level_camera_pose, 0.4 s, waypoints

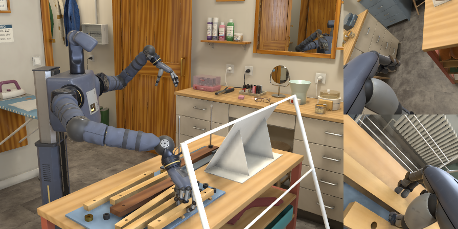R 45 649 1172, -10 99 -12, 77 0 -64, 34, tips 15 22 124, 24 71 125, 7 71 125, -10 40 66, -21 39 59. L -32 409 2192, 0 100 0, -99 0 14, 96, tips 15 12 123, 21 -106 124, 4 -106 125, -13 -107 122, -28 -104 102. Base. Camera 687, 0 26 97, 100 0 0
R511662543490599488577500436034t500500500i500500500m500500500r500500500l500500500 L492602798500600500401500514096t500500500i500500500m500500500r500500500l500500500 B500500500

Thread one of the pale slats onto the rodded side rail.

R511662543490599488577500436024t500504500i500496500m500496500r500499500l499500500
